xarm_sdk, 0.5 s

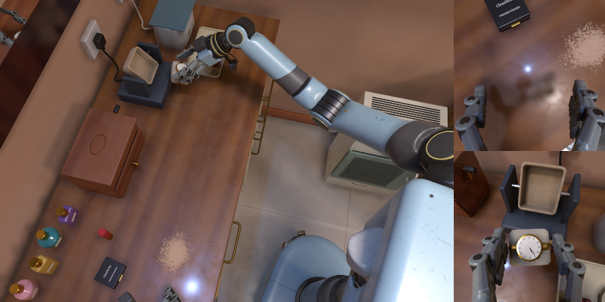R 729 -370 129, 69 34 -64, 45 -89 1, 64. L 490 248 57, 37 -21 -90, -46 -89 2, 104. Camera 323 168 1017, 17 -36 -92, -91 -42 0
right.set_servo_cartesian([729.4, -369.9, 129.5, 179.3, -50.1, 27.1])
right.set_gripper_position(520)
left.set_servo_cartesian([490.2, 248.1, 56.8, 178.9, -25.3, -26.7])
left.set_gripper_position(850)

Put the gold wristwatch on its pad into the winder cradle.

right.set_servo_cartesian([737.0, -364.0, 160.2, 183.5, -69.1, 16.9])
right.set_gripper_position(458)
left.set_servo_cartesian([490.0, 248.1, 56.9, 179.0, -25.4, -26.7])
